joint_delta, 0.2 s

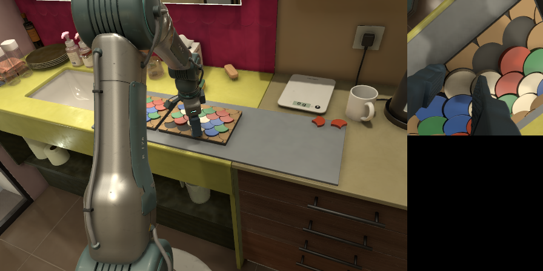R joints -15 32 105 7 32 65, 591 168 866, 17 11 -98, 81 55 20, 40. Torso joints 109. Base. Camera -76 -242 1500, 65 37 -67, 40 -91 -12

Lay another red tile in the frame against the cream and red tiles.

R514489496516515440505 B500500500
